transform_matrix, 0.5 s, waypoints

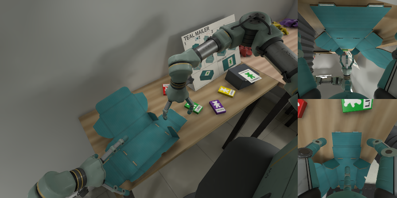R 469 -155 80, 0 -1 -100, -86 52 0, 111, tips 0 -66 147, 54 31 147, -54 32 147. L 474 171 66, 0 -80 -60, 87 30 -40, 142, tips 0 109 127, 95 -55 129, -96 -55 129. Base. Camera 200 252 675, 49 -46 -74, -71 -70 -4
right matrix: -0.517 -0.856 -0.001 0.469 -0.856 0.517 -0.007 -0.155 0.006 -0.003 -1.000 0.080; gripper: 0.111; thumb: 0.000 -0.066 0.147; index: 0.054 0.031 0.147; middle: -0.054 0.032 0.147
left matrix: -0.500 0.866 -0.001 0.474 0.519 0.299 -0.801 0.171 -0.693 -0.401 -0.599 0.066; gripper: 0.142; thumb: 0.000 0.109 0.127; index: 0.095 -0.055 0.129; middle: -0.096 -0.055 0.129
base: 0.000 0.000 0.000

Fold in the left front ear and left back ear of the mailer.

right matrix: -0.518 -0.856 -0.001 0.469 -0.856 0.518 -0.007 -0.156 0.006 -0.003 -1.000 0.035; gripper: 0.088; thumb: 0.000 -0.056 0.147; index: 0.044 0.026 0.147; middle: -0.044 0.025 0.147
left matrix: -0.492 0.870 -0.017 0.476 0.471 0.250 -0.846 0.160 -0.732 -0.425 -0.533 0.057; thumb: 0.000 0.110 0.127
